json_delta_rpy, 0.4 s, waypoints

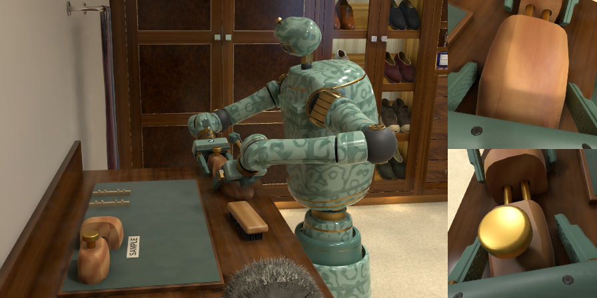R 429 195 18, -21 83 -51, 97 24 -1, 75. L 403 315 19, 19 -74 -64, -97 -25 1, 104. Base. Camera 599 1671 499, -12 -96 -27, -99 12 1

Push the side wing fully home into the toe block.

{"right": {"position": {"x": 9.8, "y": -40.1, "z": 48.8}, "rotation": {"roll": 0.3, "pitch": -0.3, "yaw": -0.1}}, "left": {"position": {"x": -11.0, "y": 39.6, "z": 46.9}}, "base": {"forward": 0.2, "left": -0.6, "turn_left": 0.0}}
